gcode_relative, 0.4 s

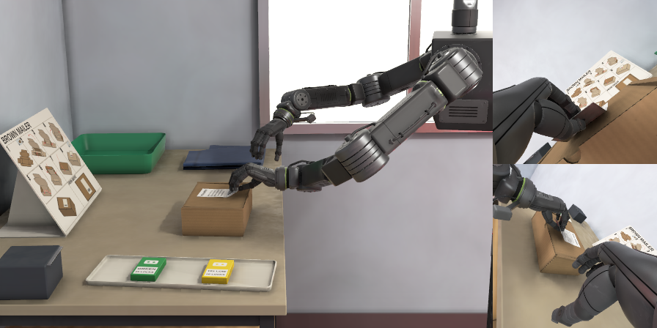R 582 -25 926, 12 23 -97, 48 84 26, 62, tips 12 2 105, 18 77 105, 3 77 105, -11 78 102, -23 77 91. L 623 190 892, 78 12 -61, -61 -10 -79, 0, tips 13 -35 104, 17 -44 105, 4 -45 105, -10 -43 102, -22 -42 92. Base. Camera 103 1936 1425, 26 -93 -25, -96 -26 -2

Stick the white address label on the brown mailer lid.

T1 G91 G1 X39.9 Y62.8 Z-27.1 A1.8 B-1.0 C2.4 S62.4
T2 G91 G1 X0.2 Y0.6 Z-0.2
